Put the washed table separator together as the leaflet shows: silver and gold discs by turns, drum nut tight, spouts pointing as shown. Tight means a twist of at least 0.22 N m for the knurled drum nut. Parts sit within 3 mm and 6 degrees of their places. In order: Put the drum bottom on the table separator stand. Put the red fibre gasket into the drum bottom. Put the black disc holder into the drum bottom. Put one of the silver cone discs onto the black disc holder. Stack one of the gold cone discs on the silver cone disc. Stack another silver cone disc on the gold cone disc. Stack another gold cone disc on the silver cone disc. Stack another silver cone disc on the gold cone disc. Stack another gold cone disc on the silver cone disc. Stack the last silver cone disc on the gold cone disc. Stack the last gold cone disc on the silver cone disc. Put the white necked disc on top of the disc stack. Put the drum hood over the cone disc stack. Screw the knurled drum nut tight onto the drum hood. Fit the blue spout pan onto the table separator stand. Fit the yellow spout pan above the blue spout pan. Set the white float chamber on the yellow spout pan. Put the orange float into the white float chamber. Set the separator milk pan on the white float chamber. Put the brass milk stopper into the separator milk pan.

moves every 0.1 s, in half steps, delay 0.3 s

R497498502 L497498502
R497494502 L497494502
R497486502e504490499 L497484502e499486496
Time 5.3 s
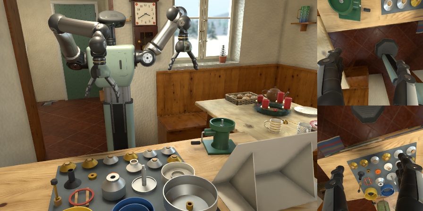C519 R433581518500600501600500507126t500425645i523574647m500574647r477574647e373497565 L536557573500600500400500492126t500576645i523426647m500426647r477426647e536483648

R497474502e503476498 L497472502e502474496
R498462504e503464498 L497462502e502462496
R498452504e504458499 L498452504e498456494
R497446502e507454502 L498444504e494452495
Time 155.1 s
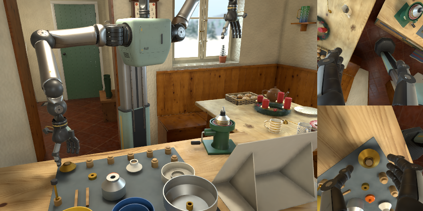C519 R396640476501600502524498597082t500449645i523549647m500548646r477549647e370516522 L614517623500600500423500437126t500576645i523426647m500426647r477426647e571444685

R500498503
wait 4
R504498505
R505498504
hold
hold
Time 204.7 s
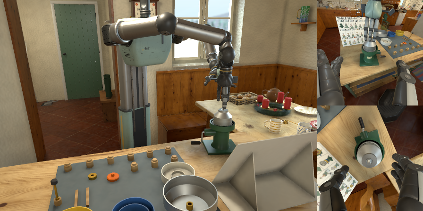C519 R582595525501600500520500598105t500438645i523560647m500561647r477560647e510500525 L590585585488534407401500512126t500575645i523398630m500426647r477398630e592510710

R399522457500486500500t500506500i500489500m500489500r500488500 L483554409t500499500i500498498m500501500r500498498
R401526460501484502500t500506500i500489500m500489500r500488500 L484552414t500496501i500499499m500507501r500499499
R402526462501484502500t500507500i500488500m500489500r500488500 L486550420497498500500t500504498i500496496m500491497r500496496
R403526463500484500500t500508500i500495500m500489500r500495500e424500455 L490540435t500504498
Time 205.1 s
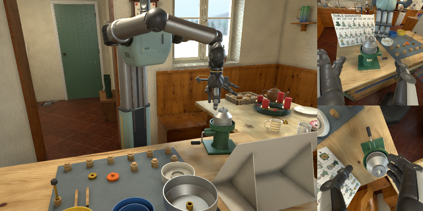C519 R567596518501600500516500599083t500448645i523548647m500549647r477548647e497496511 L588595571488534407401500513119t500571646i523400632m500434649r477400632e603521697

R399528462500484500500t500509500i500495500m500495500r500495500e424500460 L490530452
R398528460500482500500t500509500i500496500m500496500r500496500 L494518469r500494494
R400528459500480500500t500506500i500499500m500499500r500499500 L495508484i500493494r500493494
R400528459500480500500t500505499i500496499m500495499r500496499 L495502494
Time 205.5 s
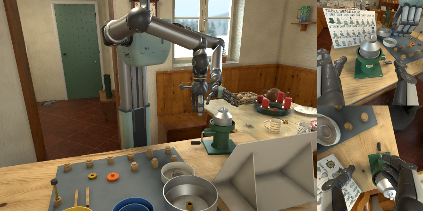C519 R546602510501600501504499600064t500455645i523535647m500536647r477535647e479497499 L586606553488533407401500513120t500571646i523402633m500432648r477402633e609535679

R401528460500482503500t500501500i500498500m500499500r500499500 Li500496496r500496496
R402528462500482503500t500504500m500499500 Lr500499499
R404528461500480500500t500505500i500498500m500498500r500498500e415522485 L498498501
R403528459500480500500t500512498i500494499m500494499r500494499e407530488
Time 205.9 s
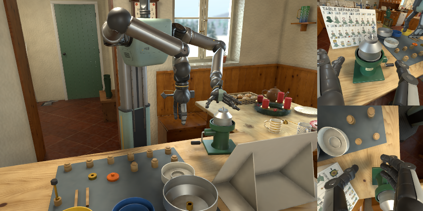C519 R528608502501600501492499600053t500462645i523533647m500533647r477533647e460498491 L585608549488533406401500512125t500572645i523400632m500430647r477399631e610538674

R398530460500480500500t500502500i500501500m500501500r500501500e402542495 Li500498498
R398530460500480500500i500502500m500502500r500502500e402548500 Le504496492
R400530459500480500500e409534507 Li500498498
R403530459498480501500e423520512 L498496501500500500500
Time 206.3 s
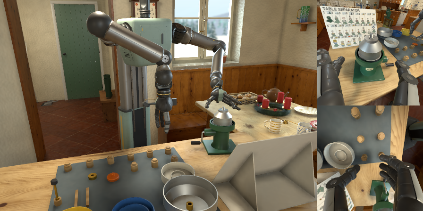C519 R504615492501600501476499597044t500468645i523530646m500529646r477530646e441502488 L585609549488534407401500512126t500573645i523401633m500429647r477397629e610538674

R402530462498480501500e422530517 Li500495495
R403528463500480500500
R403530463500482500500
R404532461500482500500e438520525 Le500502497
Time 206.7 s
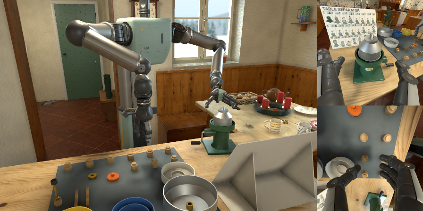C519 R485621484501600501463499593045t500468645i523531646m500531646r477531646e420509489 L585608548489534407401500512126t500573645i523403634m500429647r477397629e610537673

R407530461500482500500
R402532462498482501500
R405532462498484501500
R407532465500486500500
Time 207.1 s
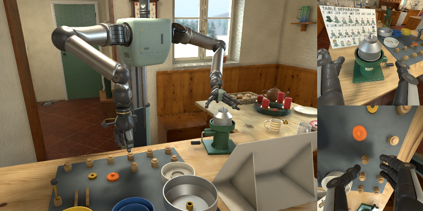C519 R462629474500600501448499586046t500467645i523531646m500531646r477531646e404514495 L585608549488534407401500512126t500573645i523402633m500429647r477397629e610537674

R413532466499486498500
R429528474499488498500
R447524480498492501500
R470516488
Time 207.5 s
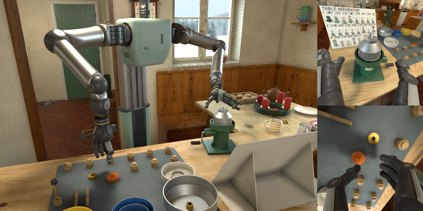C519 R441636465500600501438499579046t500467645i523531646m500531646r477531646e394517500 L585608548488534407401500512126t500573645i523402633m500429647r477397629e610537674

R488508497 L501500502
R497502502500500500500
hold
hold
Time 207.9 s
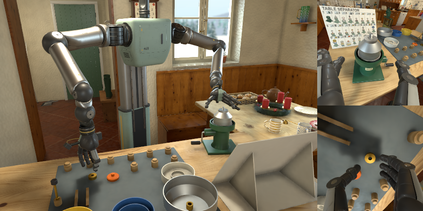C519 R429642460500600501433499574046t500467645i523531646m500531646r477532646e392519501 L585608548488534407401500512126t500573645i523402633m500429647r477397629e610537674

hold
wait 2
R504498502 L502498503
L504498505
hold
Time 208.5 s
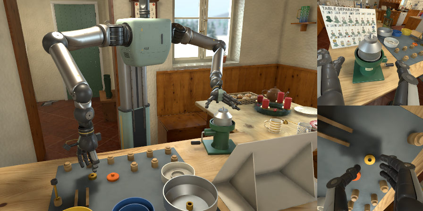C519 R428642460500600501433499574046t500467645i523531646m500531646r477532646e392519501 L585609548488534407401500512126t500573645i523402633m500429647r477397629e610537674

L500500503
hold
R498502501 L497500500
R498520501 L495504484
R500538500497498500500 L495508464
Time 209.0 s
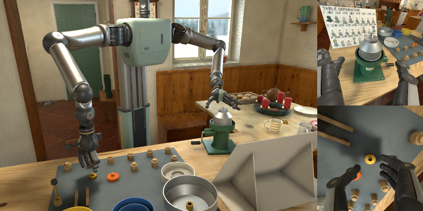C519 R429642460500600501433499574046t500467645i523531646m500531646r477532646e393519501 L586609549488534407401500512126t500573645i523402633m500429647r477397629e610537674

R499544498 L492516443
R500540500 L491520433
R500526503 L491520436
R498510504 L492518448
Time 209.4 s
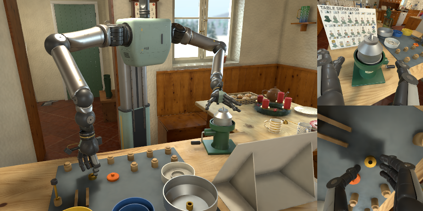C519 R429648460500600500433500574046t500467645i523531646m500531646r477532646e395521500 L585610543488534407401500512126t500573645i523402633m500429647r477397629e610539670

R498502504 L492514461
L495510471e498512461
R500496503 L497506482
L500502490
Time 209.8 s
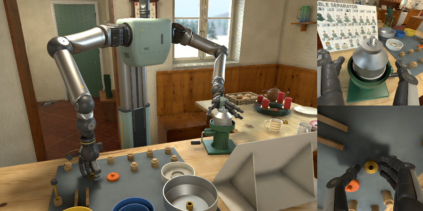C519 R429653460500600500433500574046t500467645i523531646m500531646r477532646e398524499 L583615529488534407401500513126t500573645i523402633m500429647r477397629e610546658

hold
hold
hold
hold
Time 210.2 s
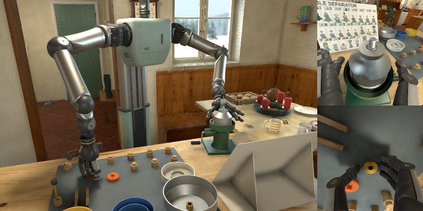C519 R429653460500600500433500574046t500467645i523531646m500531646r477532646e398524499 L582616525488534407401500513126t500573645i523402633m500429647r477397629e610548652

Rt500502500i500498500m500498500r500498500 Lt500497500m500501500
Rt500505500i500495500m500495500r500495500 Lt500495500m500504500
Rt500509500i500491500m500491500r500492500 Lt500495500
Rt500510500i500490500m500490500r500490500 Lt500496500m500504500
Rt500504499i500499500m500498500r500499500 Lt500497500m500504500
Rt500508497i500498499m500496499r500497499 Lt500497500
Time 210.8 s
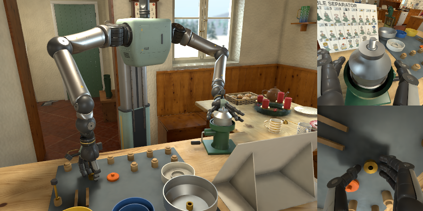C519 R429653460500600500433500574041t500470645i523528646m500528646r477529646e398524499 L582616525488534407401500513119t500569645i523402633m500432647r477397629e610548652

Rt500516494i500495498m500492497r500495498 Lt500497500m500503500
Rt500518493i500492497m500489496r500492497 Lt500497500m500503500
Rt500518494i500491498m500485496r500491498 Lt500497500m500503500
Rt500515495m500481495 Lt500497500m500503500
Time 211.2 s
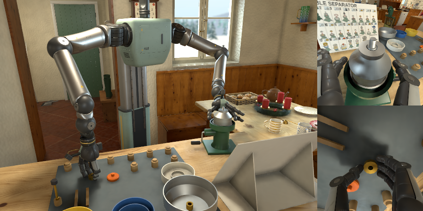C519 R429653460500600500433500574032t500476644i523523646m500525647r477523646e398524499 L582616525488534407401500513111t500565645i523402633m500437647r477397629e610548652

Ri500496499m500478494r500494499 Lt500497500m500503500
Rt500511496i500499500m500479494r500496499 Lt500497500m500503500
Rt500508498i500502501m500482495r500499500 Lm500503499
Rt500507498 Lt500497499m500503499
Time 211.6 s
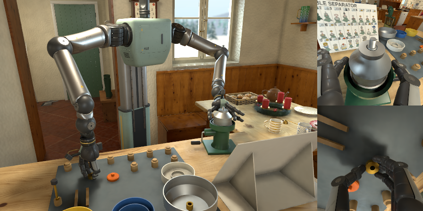C519 R429653460500600500433500574029t500481643i523514644m500528647r477517644e398524499 L582616525488534407401500513105t500562645i523402633m500440647r477397629e610548652

Rt500507498m500483496 Lm500504500
Ri500502501m500484496r500500501 Lt500497500m500505500
Rt500507498m500485496 Lt500497500m500505500
Rr500501500 Lt500497500m500505500
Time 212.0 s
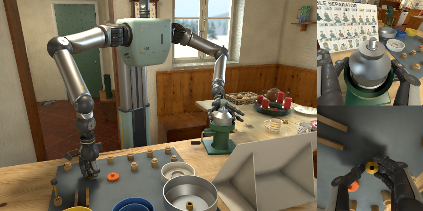C519 R428653460500600500433500574030t500479644i523515644m500527647r477516645e398524499 L582616525488534407401500513096t500559645i523402633m500444646r477397629e610548652

Rt500506498i500501500 Lt500496500m500500501
Ri500501500m500486496 Lt500496500m500499500
Rt500505499m500487497 Lt500498500
Lt500493501i500497497m500515500r500503502
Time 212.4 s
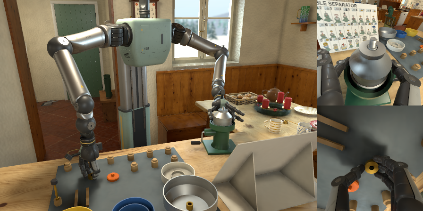C519 R428653460500600500433500574030t500479644i523516645m500527647r477517645e398524499 L583616525488534407401500512090t500556645i523402633m500448646r477397629e610548652

Rt500507498 Lt500484500i500499500m500528498r500506505
Rt500508497 Lt500477499i500503502m500537495r500506505
Rt500509497i500499500m500487497r500499500 Li500505504m500535495r500506505
Lt500475498i500506505m500536494r500506505
Li500507505r500507505
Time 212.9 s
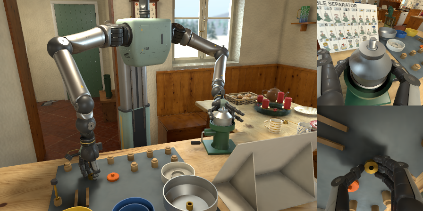C519 R428653460500600500433500574031t500477645i523517645m500526647r477517645e398524499 L583616525488534407401501512086t500553645i523403634m500450647r477400631e610548652

Li500505503r500507504
Li500503502r500507504
R500494503 Li500504502r500507504
R504478505 Li500505503r500507504
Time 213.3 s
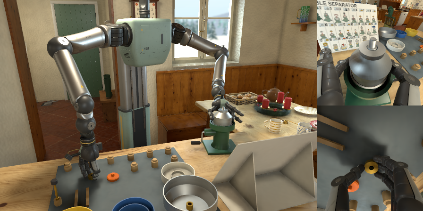C519 R429653460500600500433500574030t500478645i523516645m500526647r477517645e398524499 L582616525488534407401501513084t500552645i523409638m500450647r477407637e610548652

R515460509 Li500504502r500507504
R540450519500496500500 Li500504502r500506503
R567450531500490500500t500510497i500499500m500486496r500499500
R585454538500482500500 Li500503501m500537494
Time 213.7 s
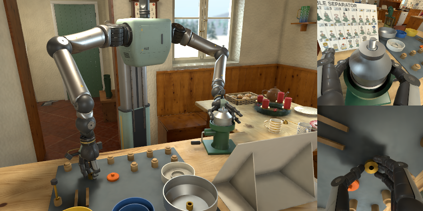C519 R429652460500600500433500574030t500478645i523516645m500526647r477517645e397523499 L582616525488534407401500513084t500552645i523414641m500450647r477416642e610548652

R592460540501474502500
R591464543501468502500 Lt500477499i500503501r500501500
R593466542500466500500 Li500503501
R593466542500464500500t500508498
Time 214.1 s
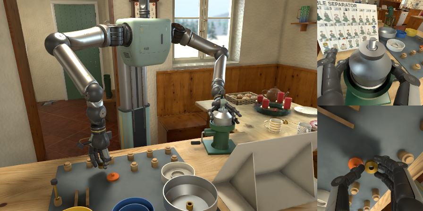C519 R439643464500600499429501570030t500478645i523516645m500526647r477516645e396519499 L582616525488534407401501513084t500552645i523417643m500450647r477421645e610548652

R590466541500464500500i500501500
R590468541500464500500e569488475
R586470539501464502500t500508498m500487497
R582470538501464502500
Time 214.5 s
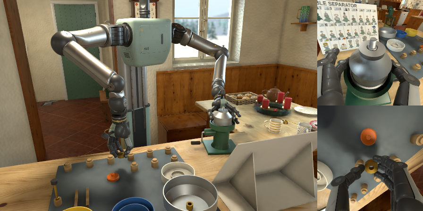C519 R462635474500600500412500548030t500478645i523515645m500526647r477516645e405518494 L583616525488534407401501512084t500552645i523422645m500451647r477422645e610548652

R582470538500464500500t500507498r500501500
R579470537500464500500
R581470536502464499500
R579470537500462500500
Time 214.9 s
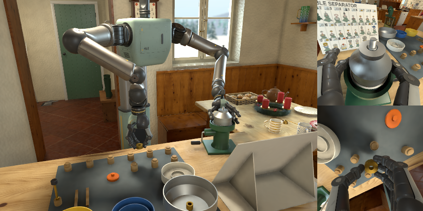C519 R481628482500600500403500522030t500478645i523516645m500526647r477516645e420516490 L583616525488534407401501513084t500552645i523422645m500451647r477422645e610548652

R579470537500462500500i500501500e580482496
R578472536500464500500e585478502
R578472536500464500500e583484506
R575472535500464500500e577486508
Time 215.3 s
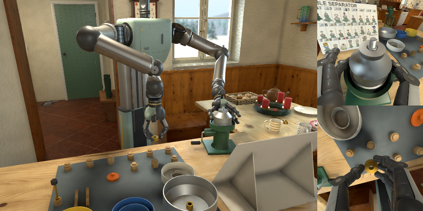C519 R496623488500600500400500498030t500478645i523516645m500526647r477517645e435513488 L583616525488534407401501513084t500552645i523422645m500451647r477422645e610548652

R577470537500464500500
R577470534500464500500
R577472537500464500500
R579470537500464500500
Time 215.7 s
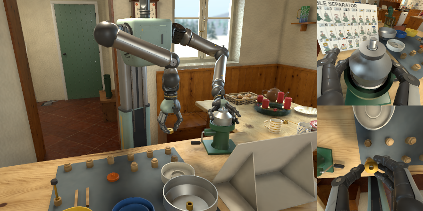C519 R516617497499600500406499467030t500478645i523517645m500526647r477517645e452509488 L583616525488534407401500513084t500552645i523422645m500451647r477422645e610548652

R582470538500464500500
R581470536500464500500
R582470538499464498500
R585468541499464498500
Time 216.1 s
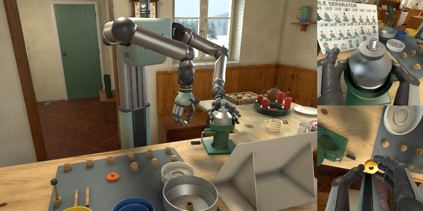C519 R534611504499600500418499442030t500478645i523517645m500526647r477517645e469506493 L583616525488534407401500513084t500552645i523422645m500451647r477422645e609548652

R585468541500464500500
R590466541500466500500
R590466541499466498500
R586468539499468498500
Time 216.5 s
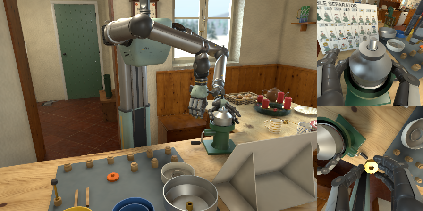C519 R552605512499600500437499422030t500478645i523517645m500526647r477517645e486502502 L583616525488534407401500513084t500552645i523422645m500451647r477422645e609548652

R578470536500474500500
R558476529500482500500
R537484519499486498500
R517490509
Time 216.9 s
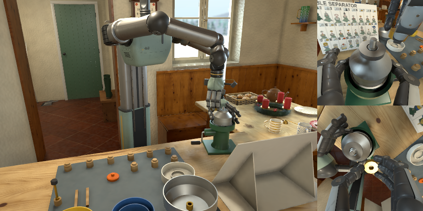C519 R573598521499600499459499409030t500478645i523517645m500526647r477517645e503499517 L583616525488534407401500513084t500552645i523422645m500451647r477422645e609548652

R505494504
R498496501502498499500
hold
R496498501
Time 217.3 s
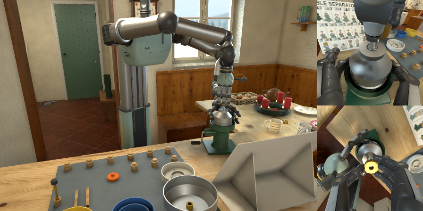C519 R583594525499600499469499405030t500478645i523517645m500526647r477517645e511499528 L583616525488534407401500513084t500552645i523422645m500451647r477422645e609548652

hold
hold
hold
R493498501
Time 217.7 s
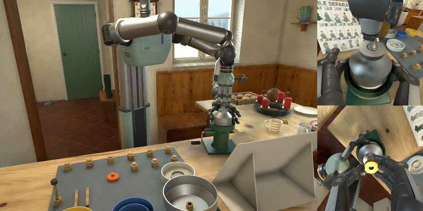C519 R583594525500600500470500405030t500478645i523517645m500526647r477517645e511499528 L583616525488534407401500513084t500552645i523422645m500451647r477422645e609548652

R490498500
hold
hold
hold
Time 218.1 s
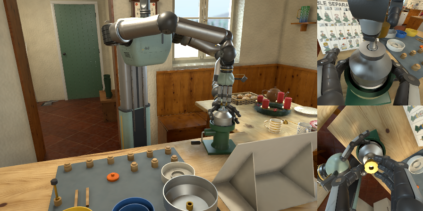C519 R583594525500600500470499405030t500478645i523517645m500526647r477517645e511499528 L583616525488534407401500513084t500552645i523422645m500451647r477422645e609548652

hold
hold
hold
hold
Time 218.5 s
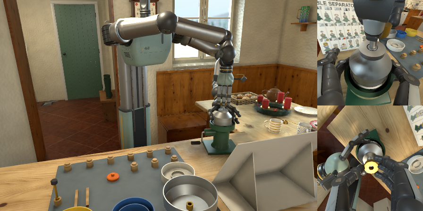C519 R583594525500600500470500405030t500478645i523517645m500526647r477517645e511499527 L583616525488534407401500513084t500552645i523422645m500451647r477422645e609548652

hold
R498508504497500500500
R501516504494500499500
R501518504
R498516501497500500500
R496512501
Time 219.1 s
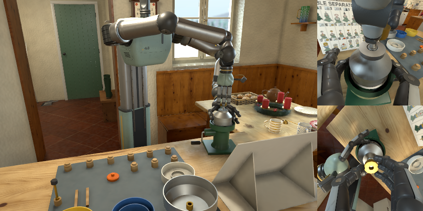C519 R583596526500600498470498405030t500478645i523517645m500526647r477517645e511499528 L583616525488534407401500513084t500552645i523422645m500451647r477422645e609548652

R496506501
hold
hold
R495498504500504500500
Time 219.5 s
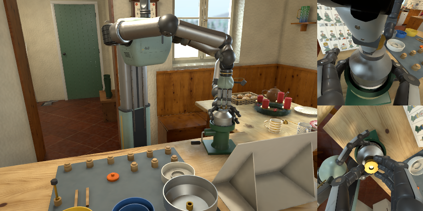C519 R583599526500600496470497405031t500478645i523517645m500526647r477517645e512502529 L583616525488534407401500513084t500552645i523422645m500451647r477422645e609548652

R494500502500516500500
R496500501500532497500
R496500501500558497500
R494500502500582497500
R494500502500590497500
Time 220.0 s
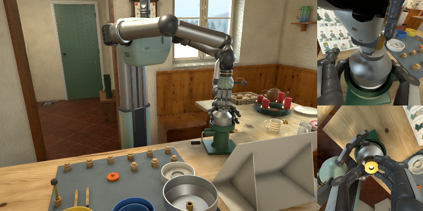C519 R583599526500600496465496406031t500478645i523517645m500526647r477517645e513502529 L583616525488534407401500513084t500552645i523422645m500451647r477422645e609548652

R494500502500592497500
R494500502499590496500
R492500503499592496500
R492500503500592497500
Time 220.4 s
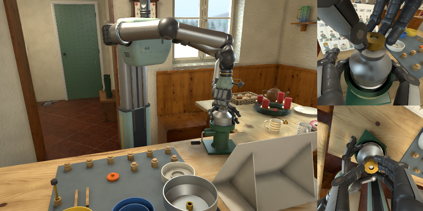C519 R584599525500600497421498438031t500478645i523517645m500526647r477517645e512506528 L583616525488534407401501513084t500552645i523422645m500451647r477422645e609548652

R495500504500592497500
R495500504499592496500i500499500m500487496
R494500505499592496500t500508498r500499500
R495500504500592497500
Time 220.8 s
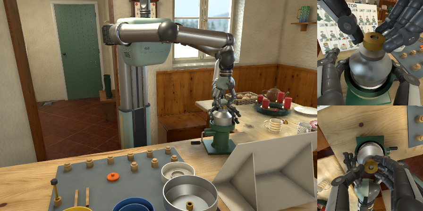C519 R583599525500600496400500503030t500477645i523517645m500525647r477517645e512510527 L583616525488534407401501513084t500552645i523422645m500451647r477422645e609548652

R495500504500592497500t500509497
R495500504499592496500
R495500504499592496500
R495500504499594496500
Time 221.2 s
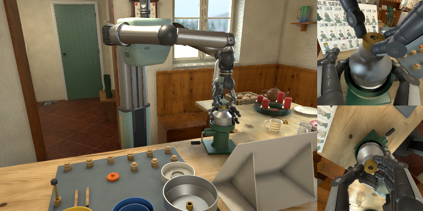C519 R583599525500600496419502558030t500476645i523516645m500525647r477517645e512513527 L583616525488534407401501513084t500552645i523422645m500451647r477422645e609548652

R497500502499594496500
R497500502499592496500t500511497
R497500502501592494500
R497498502501592494500
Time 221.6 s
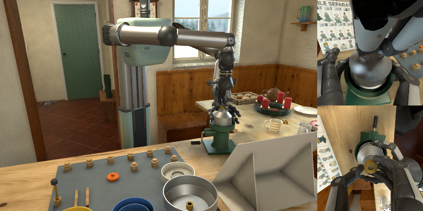C519 R583599525499600496484504599030t500476645i523516645m500524647r477516645e512514527 L583616525488534407401500513084t500552645i523422645m500451647r477422645e609548652

R497498502499592496500
R498500501500592497500
R498500501500592497500
R497498500499592496500
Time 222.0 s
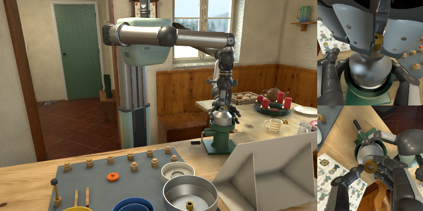C519 R583600525500600496543504590030t500476645i523516645m500524647r477516645e512514527 L583616525488534407401500513084t500552645i523422645m500451647r477422645e609548652

R497498500499592496500
R497500500499592496500
R497500500499592496500
R496498501499592496500
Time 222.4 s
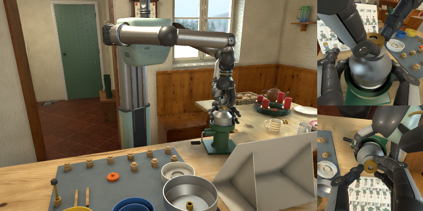C519 R583600525499600497594502534030t500476645i523516645m500524647r477516645e512514527 L583616525488534407401500513084t500552645i523422645m500451647r477422645e609548652

R496498501499592496500
R497500500499592496500
R497500500499582496500
R496498501499548498500
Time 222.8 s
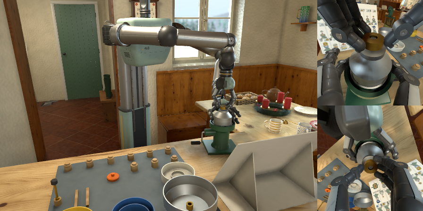C519 R583600525499600497594500466030t500477645i523516645m500524647r477516645e512514527 L583616525488534407401500513084t500552645i523422645m500451647r477422645e609548652

R496500501500516500500
Rt500509498
hold
R496498501
